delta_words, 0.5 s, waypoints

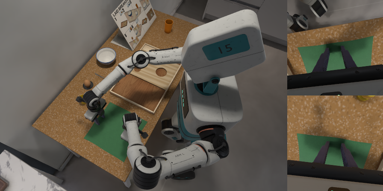R -237 1096 461, 0 100 0, 49 0 87, 41. L -45 1097 353, 0 100 0, -49 0 -87, 41. Base. Camera 1116, 2 87 50, 100 -2 0

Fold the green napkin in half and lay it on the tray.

R down 7 L down 12 B500500500
